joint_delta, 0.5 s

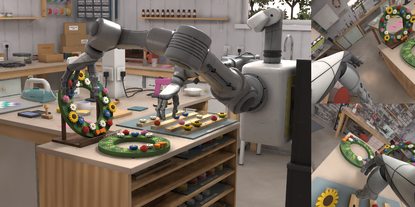R joints 70 67 -65 122 93 -51 -7, 576 -137 954, 2 0 -100, 27 96 1, 56, tips 13 15 134, 26 86 135, 6 86 136, -11 43 71. L joints 34 117 -21 120 100 -57 33, 523 497 1152, 0 0 -100, -100 0 0, 104, tips 9 10 133, 25 -112 135, 6 -113 135, -11 -113 131. Torso joints 663. Base. Camera -546 1704 1421, 53 -82 -19, -84 -54 1

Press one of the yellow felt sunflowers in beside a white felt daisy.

R430650559514724453182499t500501499i500500500m500500500r500501500 L499498501500498498501500 B500500500
